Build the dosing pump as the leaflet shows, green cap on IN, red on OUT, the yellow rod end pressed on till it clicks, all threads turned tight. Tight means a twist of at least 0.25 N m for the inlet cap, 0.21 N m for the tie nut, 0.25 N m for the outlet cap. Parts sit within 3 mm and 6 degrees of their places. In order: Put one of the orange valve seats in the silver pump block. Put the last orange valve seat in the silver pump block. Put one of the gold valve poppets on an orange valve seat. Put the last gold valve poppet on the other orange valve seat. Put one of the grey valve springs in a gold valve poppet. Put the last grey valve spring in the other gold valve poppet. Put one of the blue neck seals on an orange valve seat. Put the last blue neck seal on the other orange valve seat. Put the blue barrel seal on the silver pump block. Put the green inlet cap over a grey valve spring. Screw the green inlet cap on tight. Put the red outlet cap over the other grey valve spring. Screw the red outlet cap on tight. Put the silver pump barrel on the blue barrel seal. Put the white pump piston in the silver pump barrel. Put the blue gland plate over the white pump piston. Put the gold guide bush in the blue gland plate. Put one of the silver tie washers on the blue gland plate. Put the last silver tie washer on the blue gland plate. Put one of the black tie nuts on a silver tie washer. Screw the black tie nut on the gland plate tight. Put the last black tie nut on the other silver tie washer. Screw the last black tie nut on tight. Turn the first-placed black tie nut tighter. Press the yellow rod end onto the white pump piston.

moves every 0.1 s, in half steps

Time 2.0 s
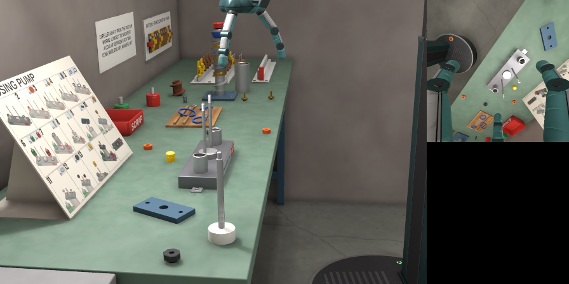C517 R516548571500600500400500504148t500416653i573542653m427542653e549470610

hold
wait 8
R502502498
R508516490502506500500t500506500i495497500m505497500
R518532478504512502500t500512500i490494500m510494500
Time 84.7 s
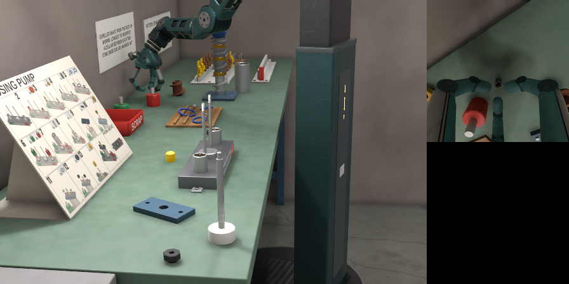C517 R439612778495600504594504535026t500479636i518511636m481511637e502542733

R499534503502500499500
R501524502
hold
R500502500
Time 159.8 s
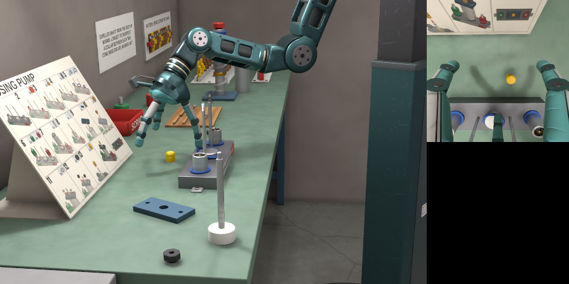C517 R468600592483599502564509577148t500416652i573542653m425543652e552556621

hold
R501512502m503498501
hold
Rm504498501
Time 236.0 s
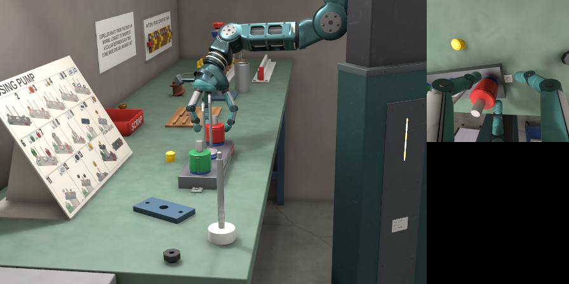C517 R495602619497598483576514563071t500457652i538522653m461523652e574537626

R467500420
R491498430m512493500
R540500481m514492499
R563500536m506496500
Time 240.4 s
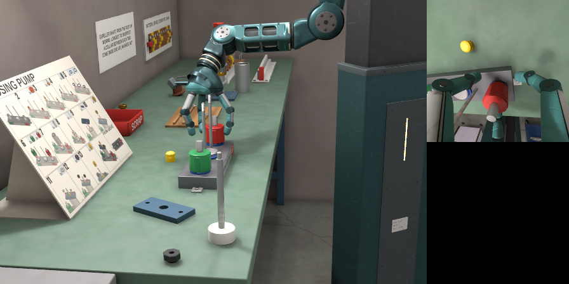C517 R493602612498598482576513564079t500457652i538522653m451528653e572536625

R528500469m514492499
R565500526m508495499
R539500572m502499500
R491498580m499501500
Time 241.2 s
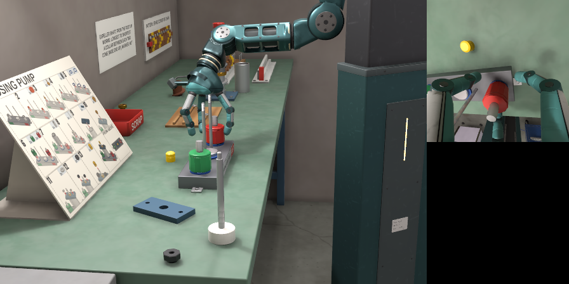C517 R493602612498598482576513564079t500457652i538522653m451528653e572536625

R528498469m515492500
R563500525
R537500571m502499500
R491500580m499501500
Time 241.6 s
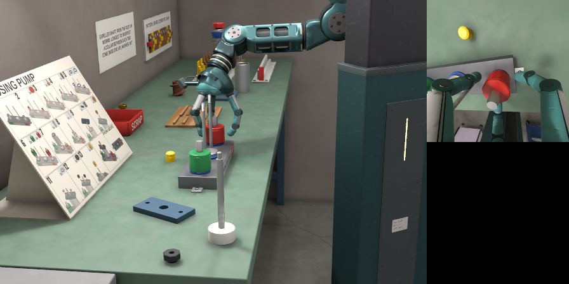C517 R500602614497598483576514563068t500457652i538522653m465520653e579537625

R457500531
R448500465
R464500426
R484498422
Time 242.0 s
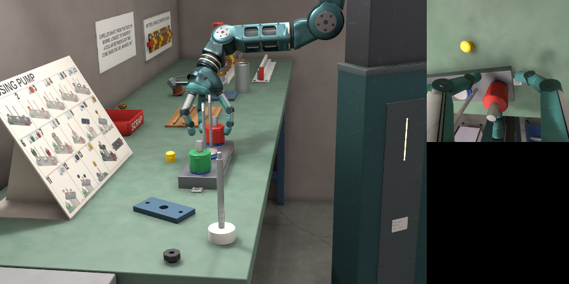C517 R493602612498598483576513564079t500457652i538522653m451528653e571536625

R528500469m515491499
R563500525
R537498571m502499500
R493500581m499501500
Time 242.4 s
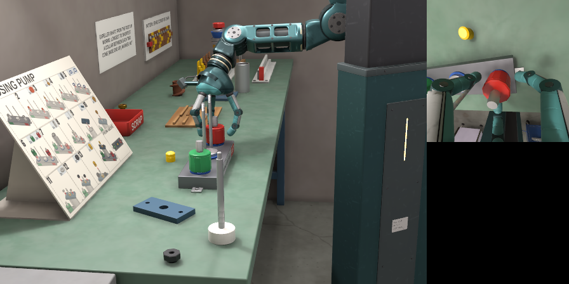C517 R500602614497598483576514563068t500457652i538522653m465520652e579537625

R460500530m498501500
R448502465
R464500426
R481498423
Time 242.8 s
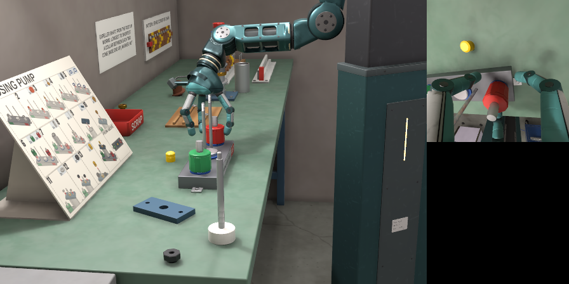C517 R493602612498598483576513564079t500457652i538522653m451528653e572536625

R528500469m514492500
R567500518
R555498528m502499500
R523498513m499501500
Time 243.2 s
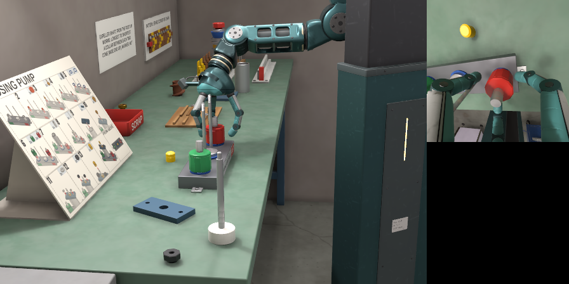C517 R501602610497598483576514563068t500457652i538522653m464521653e581537624

hold
hold
hold
hold
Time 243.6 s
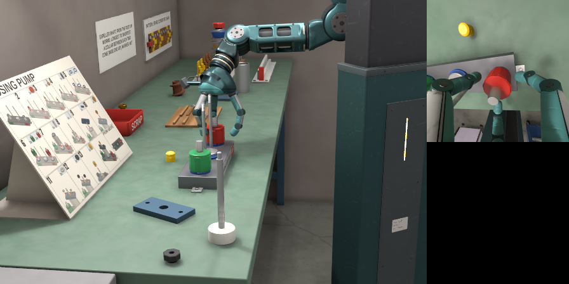C517 R501602610497598483576513563070t500457652i538522653m463522653e581537624

R487500542
R470500574
R454500532
R452500466
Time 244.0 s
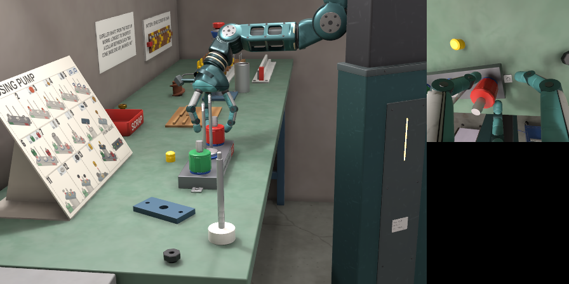C517 R496602619497598483576514563070t500457652i538522653m462522653e574537626

R466500427
R484498422m510494500
R527498466m515491499
R564500523
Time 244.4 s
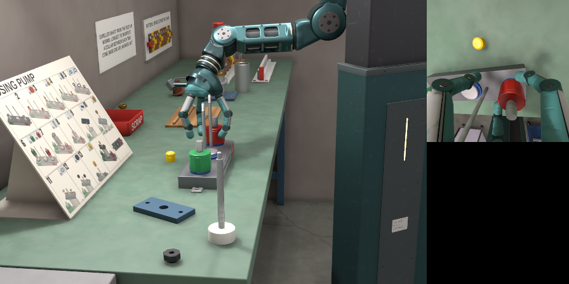C517 R494602607497599483576513564070t500457652i538522653m462522653e575537624

R539500572m502499500
R492500582m499501500
R457500531m498501500
R448500465
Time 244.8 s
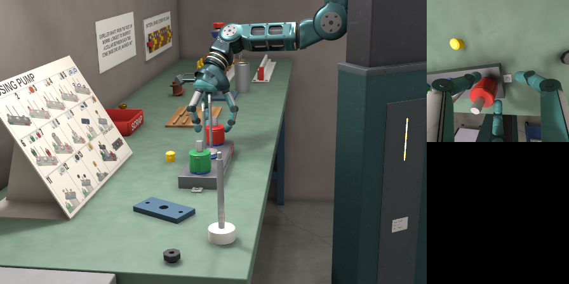C517 R496602619496598482576514563069t500457652i538522653m463521652e574537626

R465500424
R482498421
R528500469m515492500
R567500518
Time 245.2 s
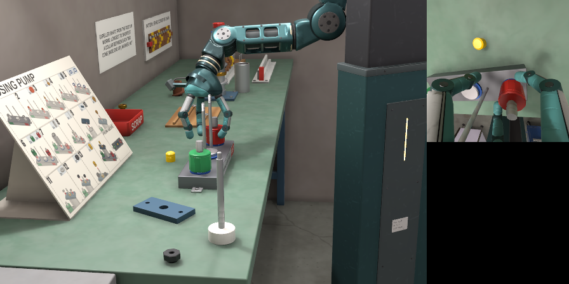C517 R494602607497599483576513564071t500457652i538522653m461522652e575537625

R555498528m502499500
R523498513m499501500
hold
hold
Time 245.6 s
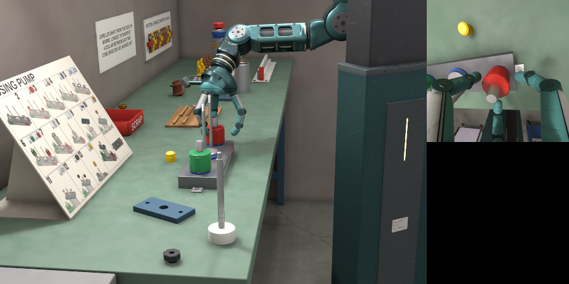C517 R502602611496598483576514563069t500457652i538522653m463521653e581537624

hold
hold
R501500503506488501500t500504501i496497500m504497500
R499500502511478501500
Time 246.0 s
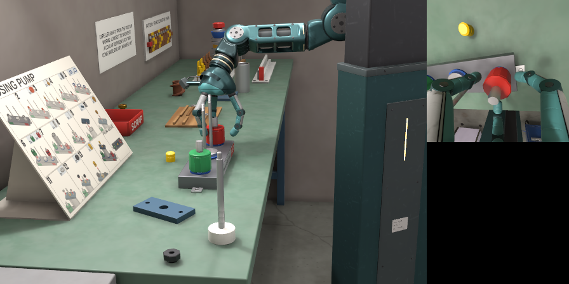C517 R501602611497599485574512566068t500458652i537521653m464521653e581537624

R494502499516468499500t500504500i496497500
R490502498521462499500t500503499i496498499m504498499
R490502498518466500500t500508498i490494497m510494497
R496502500513474500500t500502500i497498500m503498500
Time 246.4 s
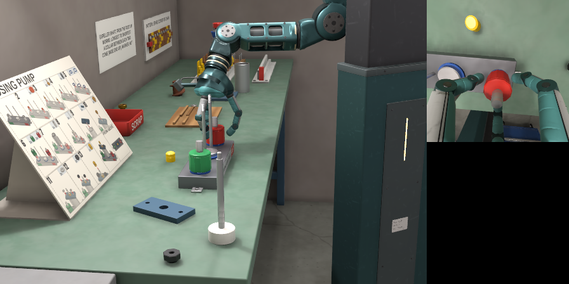C517 R500603611500600497556502583054t500464652i531518652m470517652e575537624

R500500500506484501500t500499501i502501501m498501501
Rm495503501
hold
Rm499501500
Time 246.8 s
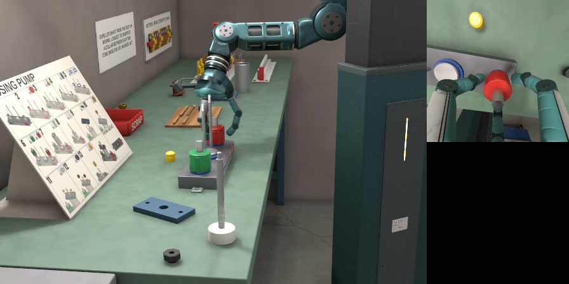C517 R500603611500600500549500587057t500463653i532519652m468519652e574537624

Rt500503500i497499500m503499500
Rt500505500i496497500m504498500
Rt500505500m504498500
Rt500505500i496497500m504498500
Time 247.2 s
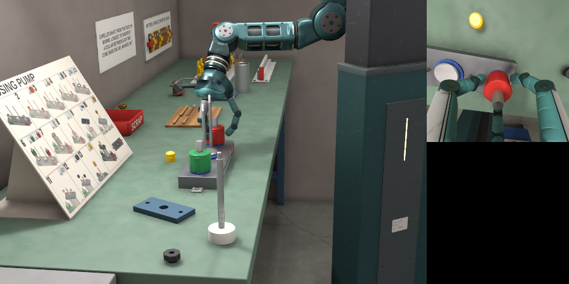C517 R499603611500600500550500587050t500467653i529517652m471517652e574537624

Rt500505500i496497500m504498500
Rt500501500i499499500m504498500
Rt500504499i496498499m503498499
Rt500508497i490494496m509495497
Rt500513495i485491494m514492494
Rt500514495i484491493m515491494
R499500502500504500500
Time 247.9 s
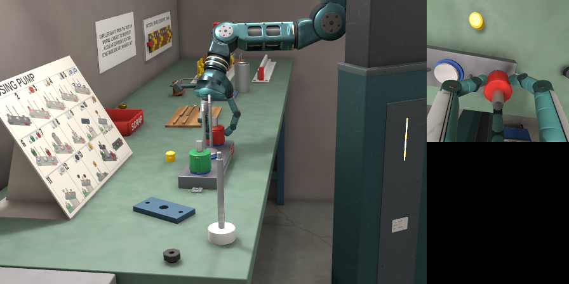C517 R499603611500600500550500587044t500470652i527515652m473515652e574537624

R499498502500522500500
R500498500500542500500i485491494
R500498500500550500500
R500498500500552500500
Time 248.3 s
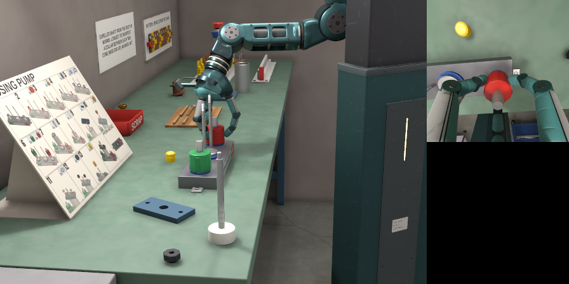C517 R499603611500600500573500568044t500470652i526515652m473515652e577537624

R500498500500552500500
R500498500502552501500
R500500500502554501500
R500500500500550500500
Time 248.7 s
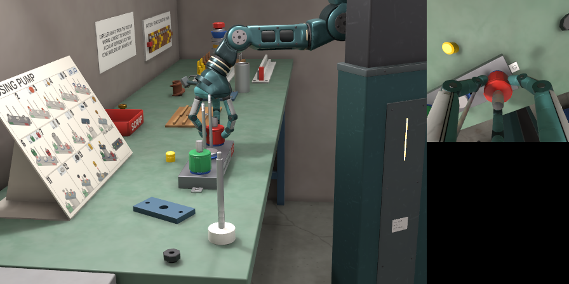C517 R499603611500600501594500535043t500471652i526515652m473515652e581537624

R502498501500532500500
hold
hold
hold
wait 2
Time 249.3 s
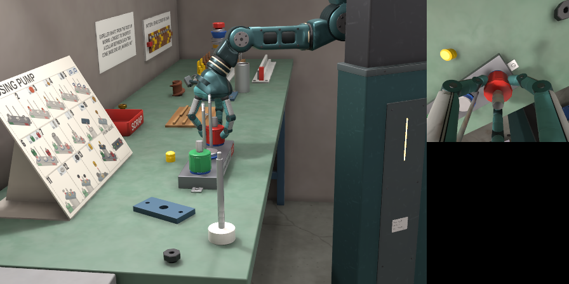C517 R499603611500600501596500527043t500471652i526515652m474515652e581537624

R502496501
hold
hold
R502500501500500500500
hold
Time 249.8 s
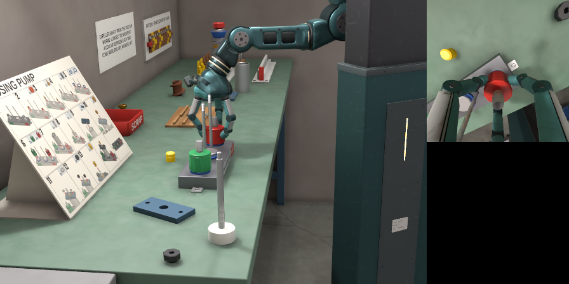C517 R499603611500600501596500528043t500471652i526515652m474515652e581537624

hold
hold
R500500500500500500500
hold
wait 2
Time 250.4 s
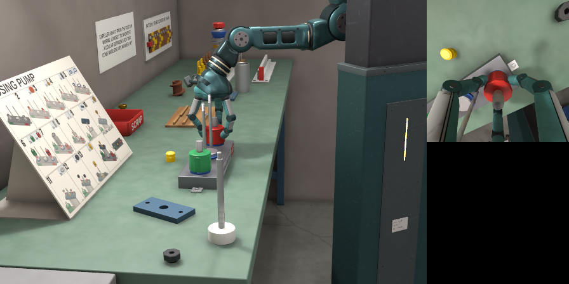C517 R499603611500600501596500528045t500470652i526515652m473516652e581537624

Rt500508497i490494496m510494496
Rt500502499i497498499m503498499
Rt500499500i501500500m499500500
Rt500499500i501501500m499501500
Rt500498500i501501500m498501500
Rt500498500i502501500m498501500
Rt500495500i504502500m496502500
Ri504502500
hold
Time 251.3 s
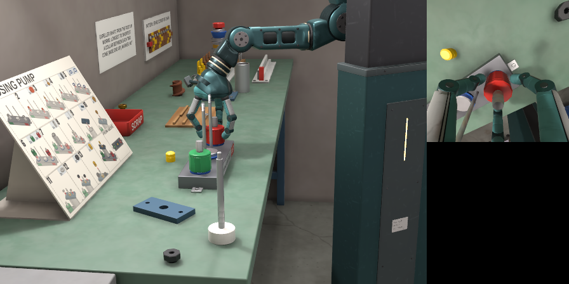C517 R499603611500600501596500528054t500464652i530518652m469518652e581537624

hold
R500498500500498500500t500499500
R502498501500484500500
R502498501500466500500
